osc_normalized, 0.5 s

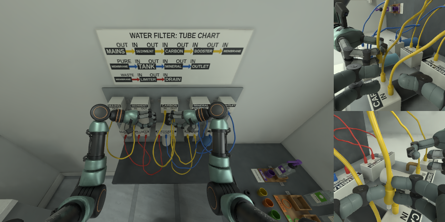R 535 -18 437, 21 83 -52, -1 54 84, 6, tips 0 -13 130, 12 10 130, -12 11 131. L 523 63 455, 19 -88 -42, 8 45 -89, 22, tips 0 20 130, 12 -19 131, -12 -19 130. Base. Head 0 41. Camera 139 1 861, 75 0 -66, 0 -100 0

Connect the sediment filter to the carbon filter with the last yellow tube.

[0.009, 0.000, 0.002, -0.002, -0.010, 0.003, 1.00, 0.000, 0.000, 0.000, 0.000, 0.000, 0.000, 0.000, 0.000, 0.000, -0.005, 0.002, 0.002, 0.000, 0.000, 0.000, 0.66, 0.000, 0.000, 0.000, 0.000, 0.000, 0.000, 0.000, 0.000, 0.000, 0.000, 0.000, 0.000, 0.000, 0.000]
